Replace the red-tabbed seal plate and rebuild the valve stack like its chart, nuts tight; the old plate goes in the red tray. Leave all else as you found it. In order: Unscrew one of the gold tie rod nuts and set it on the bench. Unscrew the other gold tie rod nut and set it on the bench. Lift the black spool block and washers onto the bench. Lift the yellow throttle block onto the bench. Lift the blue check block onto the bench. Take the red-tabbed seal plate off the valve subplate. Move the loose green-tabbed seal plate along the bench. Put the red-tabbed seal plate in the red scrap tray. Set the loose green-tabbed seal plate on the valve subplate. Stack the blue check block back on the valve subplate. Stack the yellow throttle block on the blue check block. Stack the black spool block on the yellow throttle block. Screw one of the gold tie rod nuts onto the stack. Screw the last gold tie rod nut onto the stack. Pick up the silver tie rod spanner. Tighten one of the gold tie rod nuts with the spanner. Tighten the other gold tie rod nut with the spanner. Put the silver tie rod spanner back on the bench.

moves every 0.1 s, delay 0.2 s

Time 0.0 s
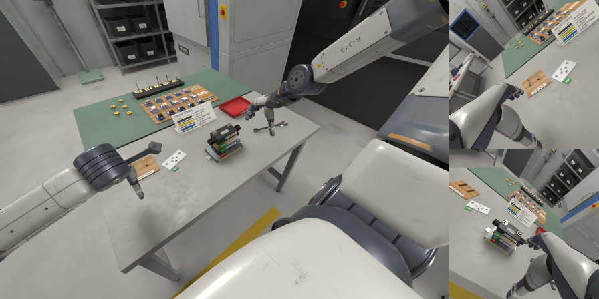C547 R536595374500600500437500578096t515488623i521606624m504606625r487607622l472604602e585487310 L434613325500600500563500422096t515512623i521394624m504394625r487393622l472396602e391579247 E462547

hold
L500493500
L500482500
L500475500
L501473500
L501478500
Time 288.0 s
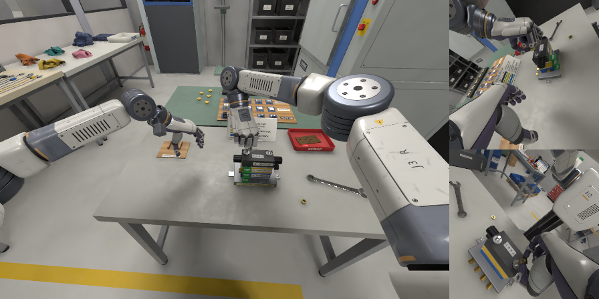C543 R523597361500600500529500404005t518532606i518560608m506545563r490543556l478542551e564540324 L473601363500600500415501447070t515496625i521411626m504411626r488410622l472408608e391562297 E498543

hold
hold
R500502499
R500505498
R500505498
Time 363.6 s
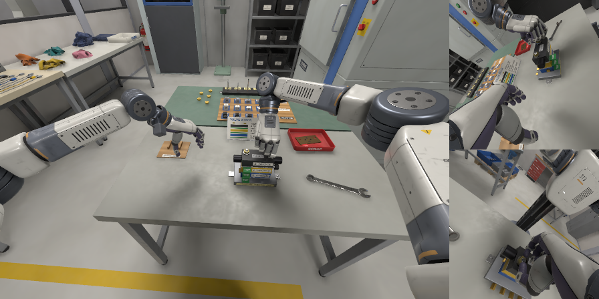C543 R543602360501600500472501404004t519533606i518561608m507544569r490540561l479540555e590544320 L473601363501600500415501447070t515496625i521411626m504411626r488410622l472408608e391562297 E498543

R501501502500558501500t500507497i502490495m500500497l500500498e548495473
R501501501500559501500t500506497i502491495m500500497r500501497l500500498
R502501501501559500500t500505498i502492496m500500497l500501498e544489466
R502501501501558500500t499505498
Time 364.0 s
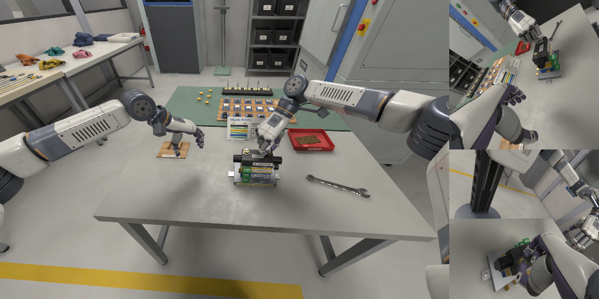C543 R543602361501600500409501457004t519533606i518561608m507544566r491540558l479540553e609542310 L473601363501600500415501447070t515496625i521411626m504411626r488410622l472408608e391562297 E498543

R501501500500553501500t499504498i501493496m500501498r499501499e527482471
R501501500500546502500l500501499
R501501500500541501500r499502499e506470483
R500501500501535500500t499504499
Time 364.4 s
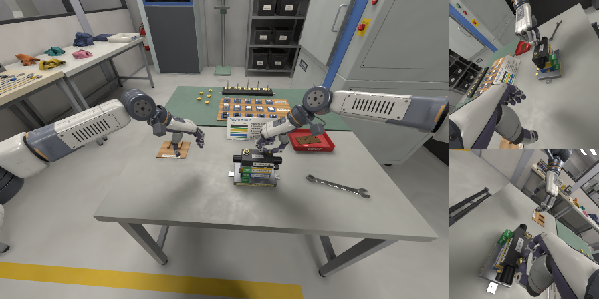C543 R544603361501600500405501532005t518533606i518561608m507545563r490541557l479541551e621535298 L473601363501600500415501447070t515496625i521411626m504411626r488410622l472408608e391562297 E498543

R500501500501529500500
R500501500500527501500
R500502500499527500500e488478499
R500502499499529499500e496496502
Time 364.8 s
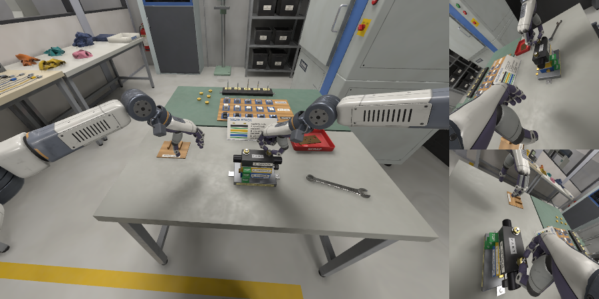C543 R544603361500600501429500571005t518533606i518560608m507545563r490543556l478542551e618521295 L473601363500600500415501447070t515496625i521411626m504411626r488410622l472408608e391562297 E498543

R500502499500531500500e503512504
R500502500500533500500e505521508
R500502500500536500500e502527513
R500502500500545500500e489520521
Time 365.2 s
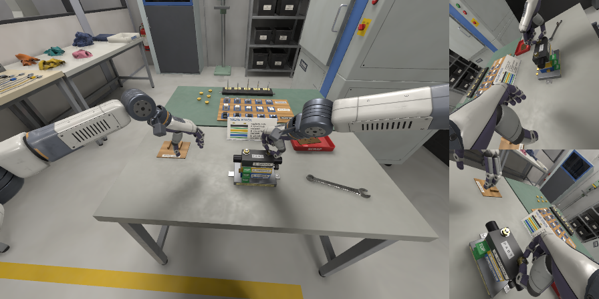C543 R544602361500600500466500594005t517533606i518561608m507545563r490543556l478542551e618523296 L473601363500600500415501447070t515496625i521411626m504411626r488410622l472408608e391562297 E498543

R500502500500554500500
R500502500500559499500e456496533
R499502500500559499500
R499502500500559499500e453498528
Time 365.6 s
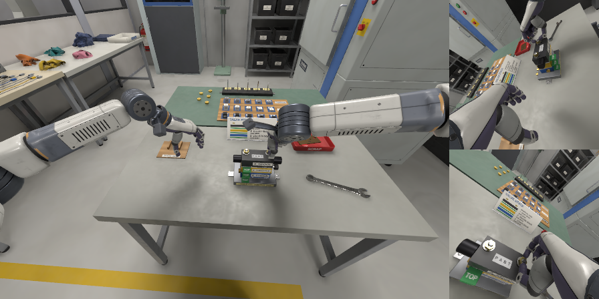C543 R544603360499600500526500596005t517532606i518560608m507545563r490543556l478542551e613527303 L473601363500600500415501447070t515496625i521411626m504411626r488410622l472408608e391562297 E498543

R500502500499559500500e452499524
R499502500499559499500
R499502500499557499500t502505498i501494497e463509517
R499502500499551500500
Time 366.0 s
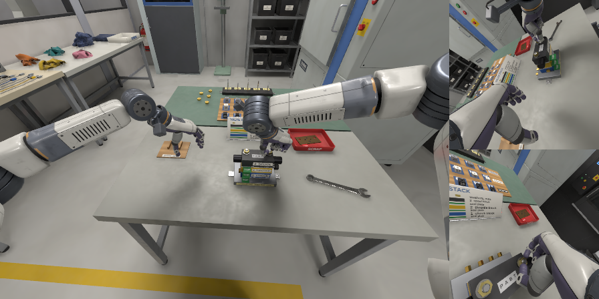C543 R544602360500600501594500535005t516532607i518560608m507545563r490543556l478542551e590526316 L473601363500600500415501447070t515496625i521411626m504411626r488410622l472408608e392562297 E498543

R499502500499539500500t502503499i501496498e475501508
R499502500498521500500t500501500i500499500
Rt500498500i500502500
R499502500499500501500t500496501i500504500
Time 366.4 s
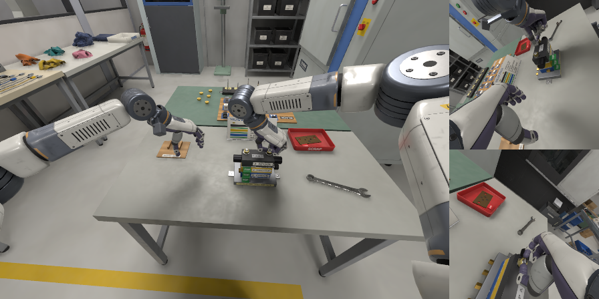C543 R544602360501600501598500482005t516532606i518560608m507545563r490543556l478542551e581528319 L473600363500600500415501447070t515496625i521411626m504411626r488410622l472408608e391562297 E498543

R499501499499494501500t500493501i499507500m500500501r500500501l500500501
R500500499499481500500m500499505r500500503l500498504
R501499499499467500500t501498499m500499506r500499503l501497504e513490493
R501500500499454500500t501500499m500500506r500498507l500499504
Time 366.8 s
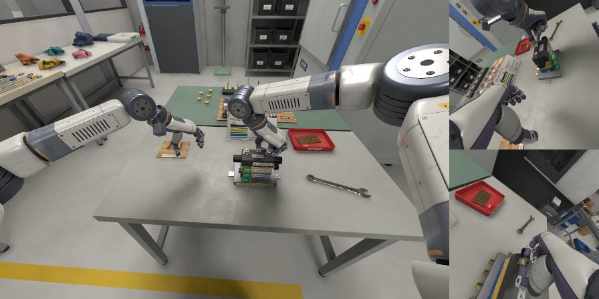C543 R544603360500600500600500492014t516526607i517566608m507544564r490542557l478541552e581527319 L473601363500600500415501447070t515496625i521411626m504411626r488410622l472408608e391562297 E498543

R501500500500446500500m500500506r500499504l500500502e530486484
R501500500500443500500m500500505r500500504l500500502
R501500500500442500500r500500502e543494477
R501500501500443500500m500500502r500500502l501500502
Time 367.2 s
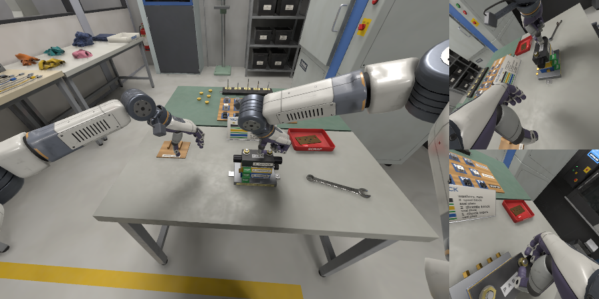C543 R544603360500600500579500561014t517526606i517567608m507544572r490541563l478540556e593522313 L473601363501600500415501447070t515496625i521411626m504411626r488410622l472408608e391562297 E498543

R500500501499443501500r500500502e553517473
R500500501499444501500r500500502l501500502
R501501501500447501500
R501500501501454501500r500499501
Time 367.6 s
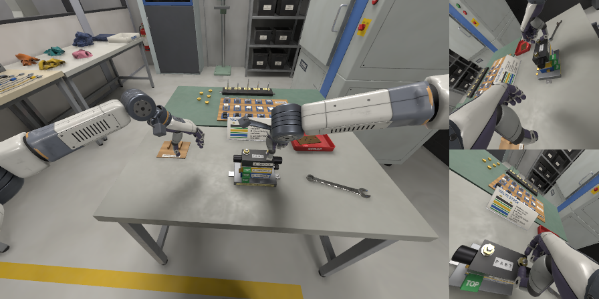C543 R544603360501600499507501600014t517526606i517568608m507544574r490541565l479540558e613526302 L473601363501600500415501447070t515496625i521411626m504411626r488410622l472408608e391562297 E498543

R500500501500461501500l500500501e518506484
R500500502500465500500
R500500502500466500500
R500500502500467501500e508521499
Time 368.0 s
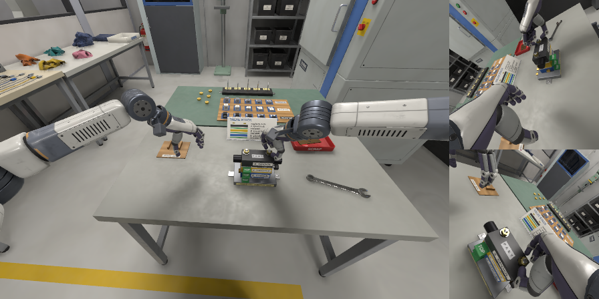C543 R544603361501600500449500586014t517526606i517568608m507544574r490540566l479539559e622530295 L473601363500600500415501447070t515496625i521411626m504411626r488410622l472408608e391562297 E498543

R500500501500467501500e508532502
R500501500500465500500e505536505
R500500500500462500500
R499500500500459500500
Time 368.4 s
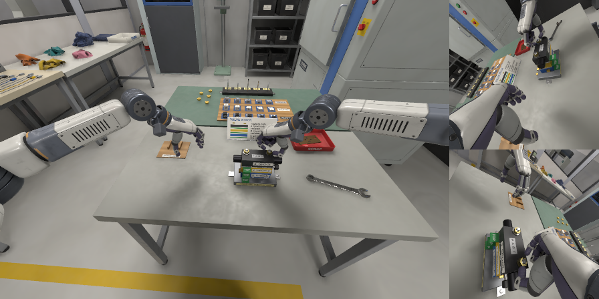C543 R544603361500600500415500552014t517526606i517568608m507544574r490540566l479539559e625541296 L473601363500600500415501447070t515496625i521411626m504411626r488410622l472408608e391562297 E498543

R498500500500455500500
R499501500500448500500e473513527
R499501500500444500500
R498500500500442500500e457504533
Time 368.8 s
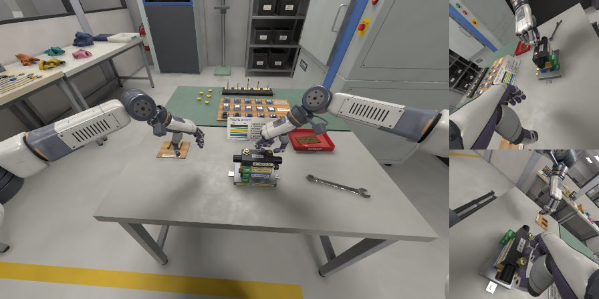C543 R544603361500600500401500489014t517526606i517568608m507544574r490540566l479539559e618548304 L473600363500600500415501447070t515496625i521411626m504411626r488410622l472408608e391562297 E498543

R498500500500442499500
R499499499500442499500
R500500499500442499500e453497523
R500500499500442499500e456488518
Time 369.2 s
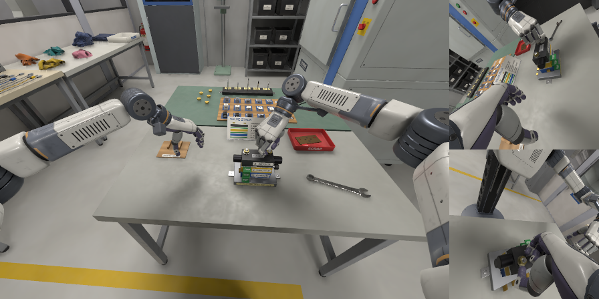C543 R543603360499600500443500418014t517526606i517568608m507544574r490540566l479539560e599551317 L473600363500600500415501447070t515496625i521411626m504411626r488410622l472408608e391562297 E498543

R500500499500446498500t501505500i501495500e461477512
R501500499501452498500e471479508
R501499501501466498500i501495500
R501500500500483499500t500502500i500496500
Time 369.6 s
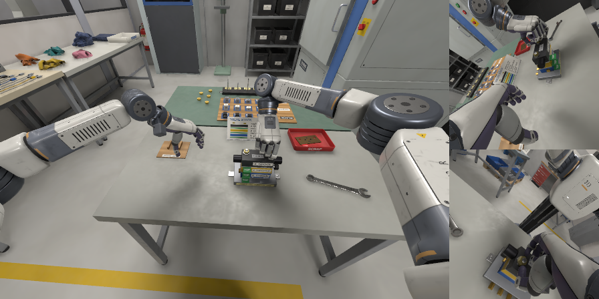C543 R543603360499600500516500401009t518529606i518564608m507544574r490540566l479539560e584544322 L473601363500600500415501447070t515496625i521411626m504411626r488410622l472408608e392562297 E498543

hold
Rt500498500i500499499
Rt500502498i501495497m500500499r500500498l500500499
R500500501500509500500t501508496i502489494m500500497r500500497l500500497
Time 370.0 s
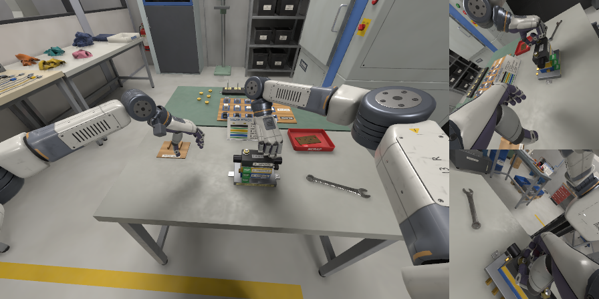C543 R543603360500600500531500405006t518532606i518562608m507544574r490540566l479539560e582544323 L473601363500600500415501447070t515496625i521411626m504411626r488410622l472408608e391562297 E498543

R500500501500525500500t501515492i503484490r500500497l501500497e508501498
R500500502500541500500t501511495i503486492m500500497r500500497
R501501502501551500500i502486493m500500497r500500497l501501498
R501501502501557500500m500500497r500500497l501501498e539501485
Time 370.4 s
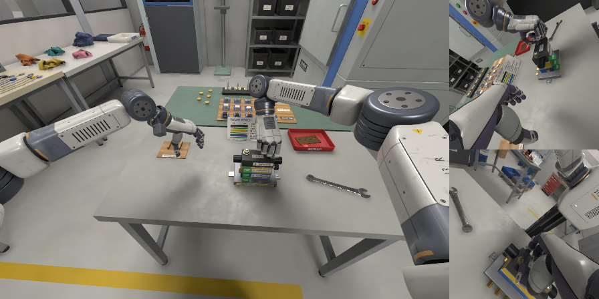C543 R543603360500600500508500400004t518533605i521561608m507544571r490540563l479539557e584544322 L473601363501600500415501447070t515496625i521411626m504411626r488410622l472408608e391562297 E498543

R501501502500559501500t500509496i500488494m500500497r500500497l500500498
R501501502500559501500t500508496i500489495m500500497r500500497l500500498e548498475
R501501502500559501500t500507496i500490495m500500497l500500498
R501502502500559500500t501506497i501491496m500500497r500501497l500501498e545491467
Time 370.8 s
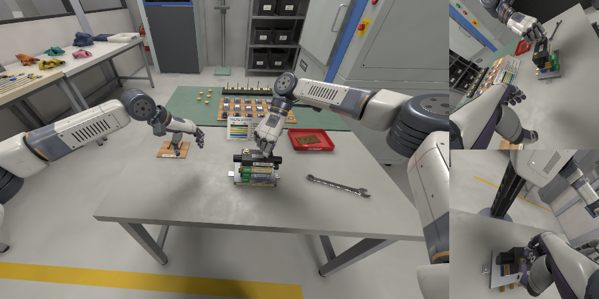C543 R543603361501600500434501425004t518533606i519560608m507544568r490540560l479540554e598545317 L473601363501600500415501447070t515496625i521411626m504411626r488410622l472408608e391562297 E498543

R501502502500559500500t500505497i501492496m500500497l500501498
R501502501500555501500t500504498i501493497m500501498e531483469
R501502501501549501500i501494497m500501498r500501499l500501499
R501501501501543501500t500503498
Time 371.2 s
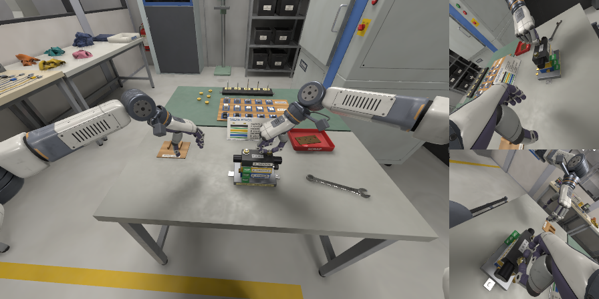C543 R544603361501600500400501510005t519533606i518560608m507544564r490541557l478541552e619539302 L473601363501600500415501447070t515496625i521411626m504411626r488410622l472408608e391562297 E498543

R501501500500538501500r499502499e502471487
R500501500500533501500i501495498
R500501500500530500500e490470496
R500501500500529500500e494484498
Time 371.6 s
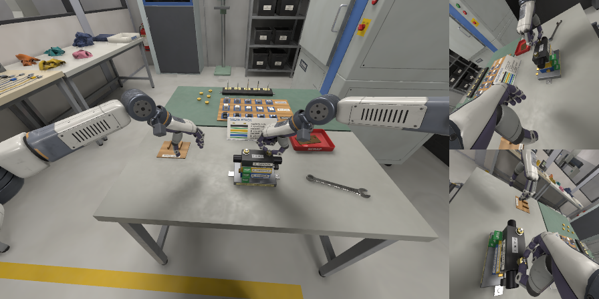C543 R544603361500600500418500557005t519532606i518560608m507545562r490542556l478542551e622531296 L473601363500600500415501447070t515496625i521411626m504411626r488410622l472408608e391562297 E498543

R500502499500530500500e498501502
R500502500500533500500e503515505
R500501500500536500500e502524510
R500501500500540500500e496528516
